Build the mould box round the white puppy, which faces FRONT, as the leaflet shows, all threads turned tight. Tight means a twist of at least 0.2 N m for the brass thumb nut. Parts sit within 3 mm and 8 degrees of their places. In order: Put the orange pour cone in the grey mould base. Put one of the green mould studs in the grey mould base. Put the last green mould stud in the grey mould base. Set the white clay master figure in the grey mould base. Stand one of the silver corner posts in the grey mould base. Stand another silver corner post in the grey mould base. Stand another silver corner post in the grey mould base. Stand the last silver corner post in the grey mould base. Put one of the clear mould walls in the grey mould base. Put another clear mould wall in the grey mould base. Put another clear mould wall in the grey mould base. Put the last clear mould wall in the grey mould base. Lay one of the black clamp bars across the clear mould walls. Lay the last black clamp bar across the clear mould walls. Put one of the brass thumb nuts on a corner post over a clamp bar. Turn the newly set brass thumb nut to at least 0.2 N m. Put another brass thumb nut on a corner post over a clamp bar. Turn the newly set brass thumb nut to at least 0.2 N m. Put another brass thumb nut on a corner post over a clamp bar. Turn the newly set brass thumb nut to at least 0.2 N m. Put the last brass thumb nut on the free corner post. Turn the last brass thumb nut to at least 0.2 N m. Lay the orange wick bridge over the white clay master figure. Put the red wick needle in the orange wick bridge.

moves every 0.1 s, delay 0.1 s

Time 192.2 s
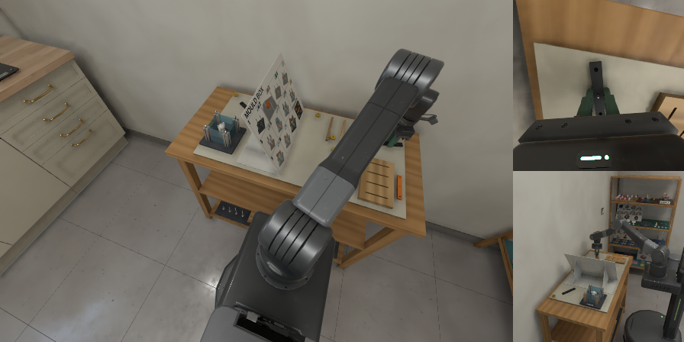C555 R644679411499600501489500401019e583570363

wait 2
R499490499
R498480499
R490465499500502499500
R480454500500504499500
R467451502499503500500
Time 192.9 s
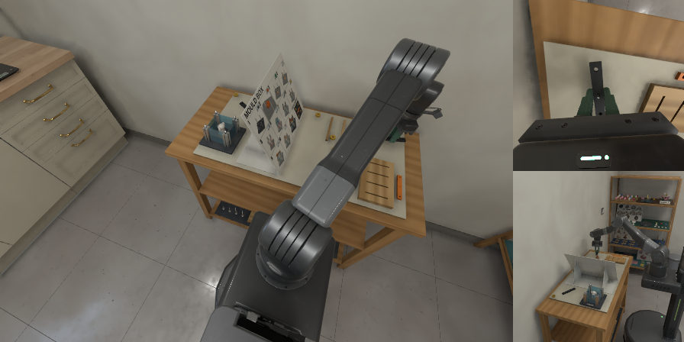C555 R640665411501600501486501401019e578559360

R457455504499503501500
R450460506
R447464507500502500500
R445468508500502500500
R443470509
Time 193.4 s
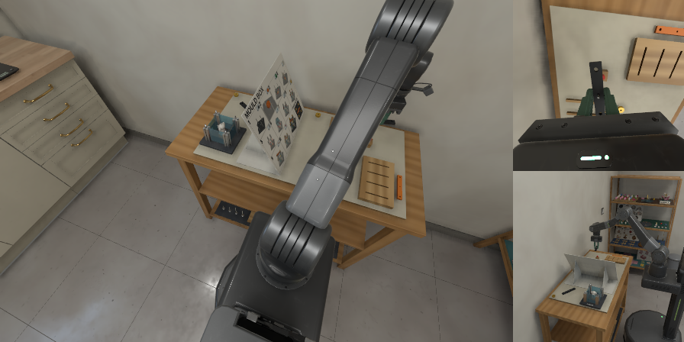C555 R617646414501600500482500402019e563542356

R443472509500501501500
R443473510500502501500
R443473510
R443472509500501500500
R443472509500501500500
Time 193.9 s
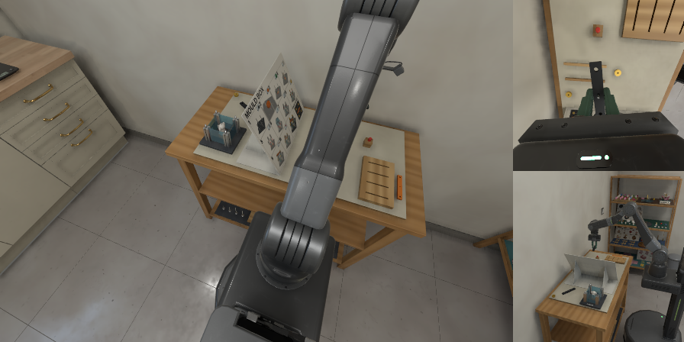C555 R587631419500600500480500402019e544529351

R443473509500502500500
R443474509
R443474509500501501500
R443475510500502501500
R442476510
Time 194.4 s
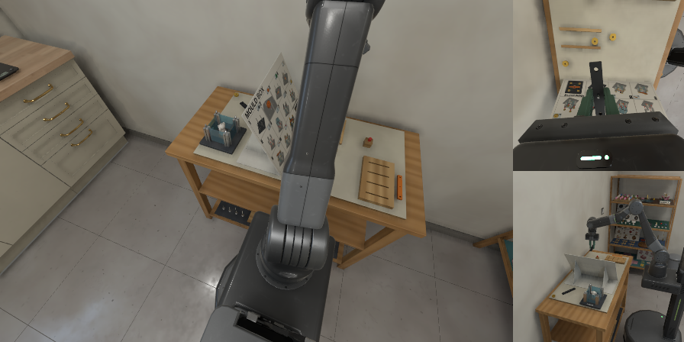C555 R556617425501600500477500403019e528521345

R441479510500502501500
R441481510500502501500
R441483510500503500500
R440485511500503500500
R439489511500503501500
